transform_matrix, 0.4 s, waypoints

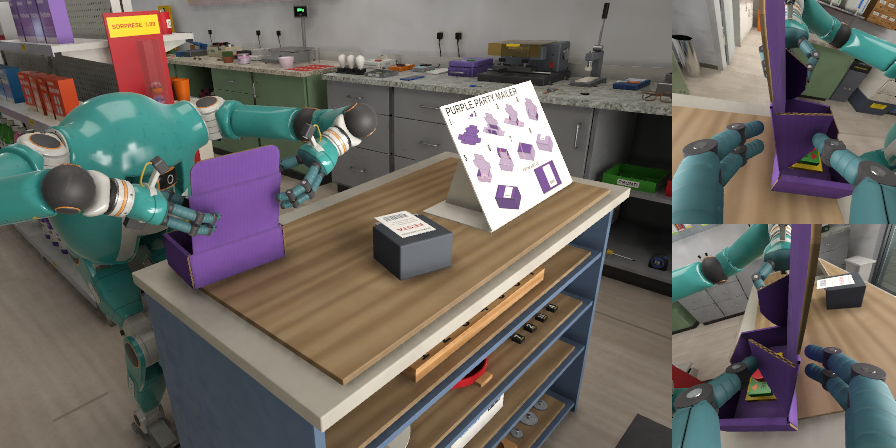R 589 -152 165, 6 88 -47, 97 -16 -20, 50, tips 0 -37 146, 12 30 146, -12 31 147. L 621 2 165, -24 -85 -47, -97 17 19, 52, tips 0 40 145, 12 -30 146, -12 -29 147. Base. Camera 1350 -627 513, -62 68 -41, 75 66 -5
right matrix: 0.252 0.966 0.055 0.589 0.438 -0.165 0.884 -0.152 0.863 -0.198 -0.465 0.165; gripper: 0.050; thumb: 0.000 -0.037 0.146; index: 0.012 0.030 0.146; middle: -0.012 0.031 0.147
left matrix: 0.084 -0.967 -0.242 0.621 -0.497 0.170 -0.851 0.002 0.864 0.191 -0.466 0.165; gripper: 0.052; thumb: 0.000 0.040 0.145; index: 0.012 -0.030 0.146; middle: -0.012 -0.029 0.147
base: 0.000 0.000 0.000

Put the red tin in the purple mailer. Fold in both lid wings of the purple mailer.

right matrix: 0.249 0.967 0.052 0.582 0.439 -0.161 0.884 -0.188 0.863 -0.197 -0.465 0.165; gripper: 0.054; thumb: 0.000 -0.037 0.145; index: 0.012 0.033 0.146; middle: -0.012 0.033 0.147
left matrix: 0.084 -0.967 -0.242 0.623 -0.496 0.170 -0.851 0.022 0.864 0.192 -0.465 0.166; gripper: 0.051; thumb: 0.000 0.035 0.146; index: 0.012 -0.033 0.146; middle: -0.012 -0.032 0.147
base: 0.000 0.001 0.000
